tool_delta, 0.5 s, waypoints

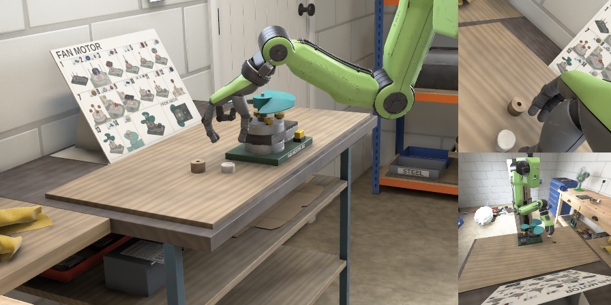R -18 402 1459, 0 100 0, -96 0 28, 44, tips 15 18 124, 24 76 125, 6 77 125, -10 40 66. Base. Camera 491, -1 29 96, 100 4 0

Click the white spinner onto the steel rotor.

R513498558500500490501t500500500i500500500m500500500r500500500 B500500500
